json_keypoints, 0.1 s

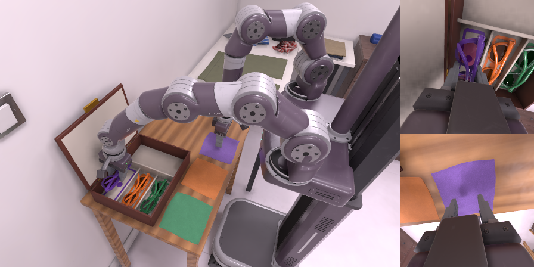R 312 -67 49, 1 -1 -100, 0 -100 1, 49. L 596 280 75, 13 0 -99, -99 0 -13, 37. Base. Camera 160 667 813, 23 -67 -70, -93 -37 5
{"right": {"points": [310.7, -66.3, 168.7, 311.9, -32.6, 48.5, 312.1, -101.4, 48.9]}, "left": {"points": [579.8, 279.4, 193.8, 567.1, 279.5, 71.1, 624.0, 279.6, 78.6]}, "base": [0.0, 0.0, 0.000]}

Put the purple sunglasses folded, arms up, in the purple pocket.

{"right": {"points": [310.8, -66.3, 168.7, 311.9, -32.6, 48.5, 312.1, -101.4, 48.9]}, "left": {"points": [582.5, 279.0, 179.5, 570.8, 279.6, 56.8, 626.2, 279.7, 64.3]}, "base": [-0.1, 0.0, 0.000]}
